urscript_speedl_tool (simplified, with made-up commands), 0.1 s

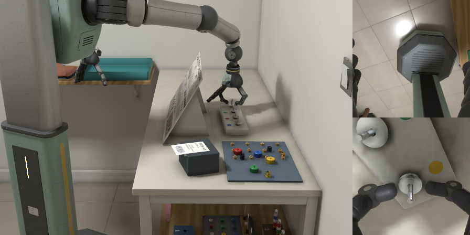R 243 679 1857, 0 100 0, -90 0 44, 31, tips 0 -25 129, 23 103 129, 0 23 131, -23 101 130. L -408 609 2006, 0 100 0, 90 0 -44, 126, tips 0 76 145, 23 -74 147, 0 -74 147, -23 -74 147. Base. Camera 721, 0 37 93, 100 1 0

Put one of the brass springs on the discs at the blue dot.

right: speedl(in_tool([0.000, 0.000, -0.070, 0.00, 0.00, 0.00]), a=5)
right: rq_move(205)
right: set_thumb([0.000, -0.010, -0.010])
right: set_index([0.000, -0.012, 0.007])
right: set_middle([0.000, -0.010, -0.020])
right: set_ring([0.000, 0.000, 0.000])
left: speedl(in_tool([0.000, 0.000, 0.000, 0.00, 0.00, 0.00]), a=5)
left: rq_move(0)
left: set_thumb([0.000, 0.000, 0.000])
left: set_index([0.000, 0.000, 0.000])
left: set_middle([0.000, 0.000, 0.000])
left: set_ring([0.000, 0.000, 0.000])
set_base([0.000, 0.000, 0.00])
